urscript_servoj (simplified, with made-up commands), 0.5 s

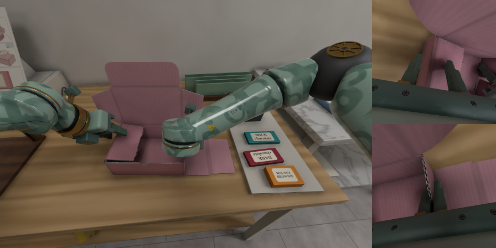R joints 117 15 -114 114 -152 95 -92, 544 -57 821, 57 -9 -82, -16 -99 0, 3. L joints 126 52 -114 121 91 -58 87, 560 152 885, 44 -31 -84, -16 -95 27, 44. Torso joints 183. Base. Head -8 44. Camera 225 -18 1220, 71 -10 -69, -14 -99 0
right: servoj([2.0461, 0.2623, -1.9967, 1.9935, -2.6456, 1.6618, -1.6111])
right: rq_move(249)
left: servoj([2.1935, 0.9002, -1.9833, 2.1149, 1.5832, -1.0156, 1.5114])
left: rq_move(154)
set_torso([0.183])
set_base([0.000, 0.000, 0.0000])
set_head([-0.1439, 0.7612])

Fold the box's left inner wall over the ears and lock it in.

right: servoj([2.0333, 0.2519, -2.0148, 1.9890, -2.6796, 1.6578, -1.5901])
right: rq_move(254)
left: servoj([2.1813, 0.7133, -2.0803, 2.1096, 1.4474, -1.2286, 1.7335])
left: rq_move(153)
set_torso([0.182])
set_base([0.000, 0.000, 0.0002])
